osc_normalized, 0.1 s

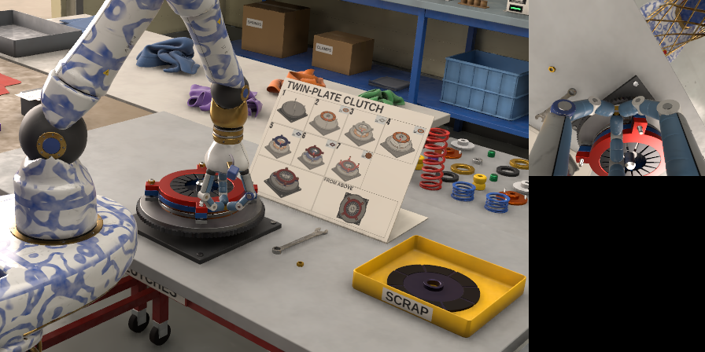R 411 -76 117, 0 0 -100, -35 94 0, 8, tips 0 -13 131, 10 6 131, -10 6 131. Base. Camera -734 -1134 822, 71 60 -37, 66 -75 6

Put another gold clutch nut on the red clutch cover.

[0.007, 0.061, 0.019, 0.005, -0.007, 0.305, 1.00, 0.000, 0.000, 0.000, 0.000, 0.000, 0.000, 0.000, 0.000, 0.000, 0.000, 0.000, 0.000]
